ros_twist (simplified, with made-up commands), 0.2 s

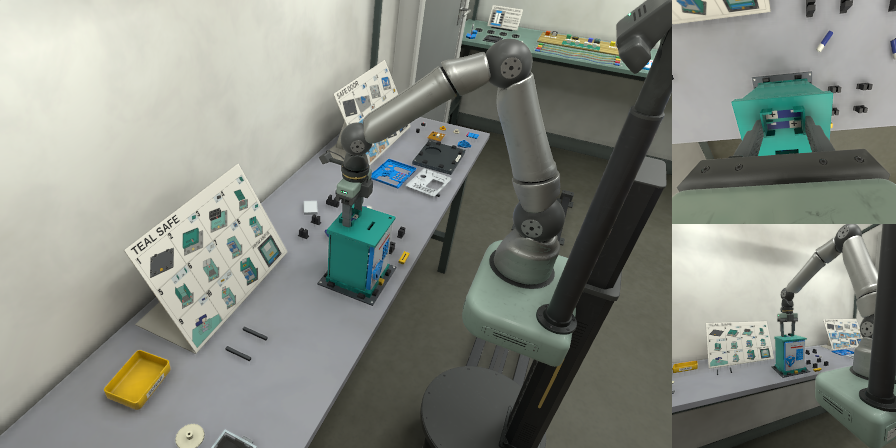R 474 132 205, 0 0 -100, -1 -100 0, 57. Camera 50 1105 989, 35 -71 -61, -89 -46 3

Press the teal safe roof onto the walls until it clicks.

twist: {linear: {x: 0.000, y: 0.001, z: -0.012}, angular: {x: 0.00, y: 0.00, z: 0.00}}
gripper: {position: 0.047}
